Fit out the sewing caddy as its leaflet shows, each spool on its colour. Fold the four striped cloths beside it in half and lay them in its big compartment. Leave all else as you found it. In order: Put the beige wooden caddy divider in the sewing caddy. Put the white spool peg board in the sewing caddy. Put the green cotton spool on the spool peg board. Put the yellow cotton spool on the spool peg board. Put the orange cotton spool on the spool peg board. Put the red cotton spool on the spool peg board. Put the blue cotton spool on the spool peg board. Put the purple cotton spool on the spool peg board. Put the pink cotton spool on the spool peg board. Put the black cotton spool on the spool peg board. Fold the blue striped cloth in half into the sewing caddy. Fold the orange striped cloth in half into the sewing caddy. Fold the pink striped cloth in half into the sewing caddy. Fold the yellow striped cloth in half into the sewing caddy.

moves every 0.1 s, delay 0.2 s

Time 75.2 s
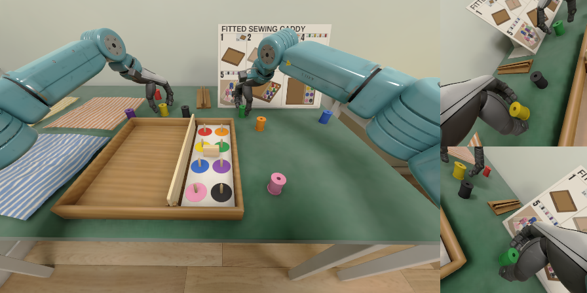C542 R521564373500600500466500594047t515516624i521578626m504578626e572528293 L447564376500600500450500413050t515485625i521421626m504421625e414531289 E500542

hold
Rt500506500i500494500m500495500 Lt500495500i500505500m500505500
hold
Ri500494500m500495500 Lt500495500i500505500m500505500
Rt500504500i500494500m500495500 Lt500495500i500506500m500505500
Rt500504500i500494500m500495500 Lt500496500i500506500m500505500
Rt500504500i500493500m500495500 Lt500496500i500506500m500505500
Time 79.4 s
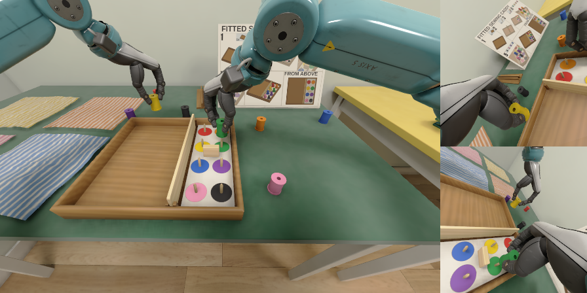C542 R500550324500600501436500577019t515528624i521559625m504564625e585518288 L453545352500600500450500413020t515472625i521438625m504436625e398523279 E500542

hold
hold
R501501501500499499500
R501503501501499498500
R500503500501500499500
R500503500
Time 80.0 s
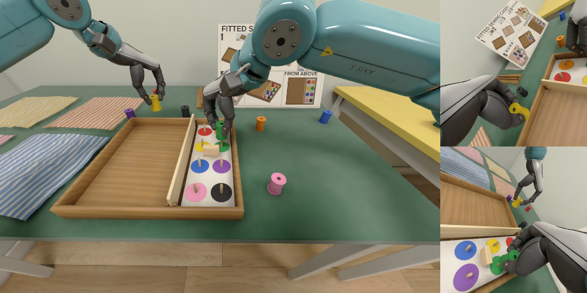C542 R500551324502600501435500576019t515528624i521559625m504564625e585518288 L453545351500600500450500413020t515472625i521438625m504436625e398523279 E500542

R500503500
R500504500
R500505500
R500506500
R500507500
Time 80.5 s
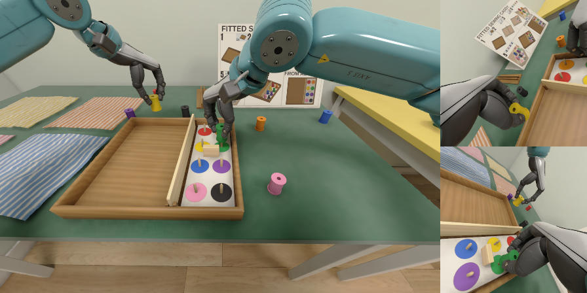C542 R500553324502600501435500576019t515528624i521559625m504564625e585519288 L453545351500600500450500413020t515472625i521438625m504436625e398523279 E500542

R500508500
R500508500
R500508500
R500507500
R500506500
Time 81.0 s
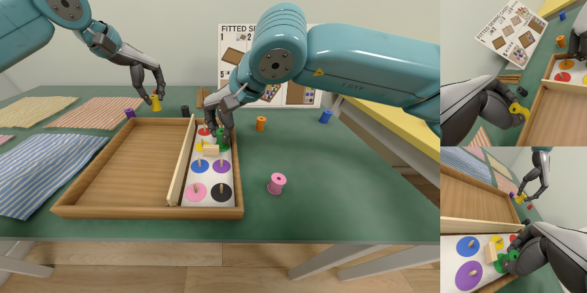C542 R500557324502600501435500576019t515528624i521559625m504564625e586522289 L453545351500600500450500413020t515472625i521438625m504436625e398523279 E500542

R500505500
R500504500
hold
hold
hold
